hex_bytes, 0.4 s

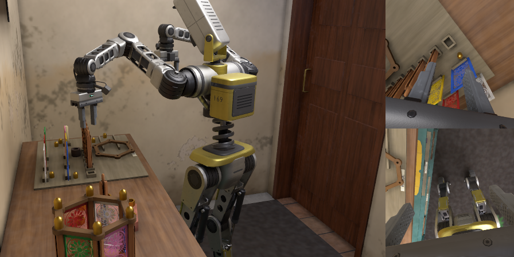R -117 302 1768, 0 100 0, 72 0 69, 110. L -372 408 1329, 0 100 0, -54 0 -84, 40. Base. Camera 633, 1 30 95, 100 -3 0

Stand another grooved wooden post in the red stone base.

8008008008008008000005E76738C0810803930A26800800800
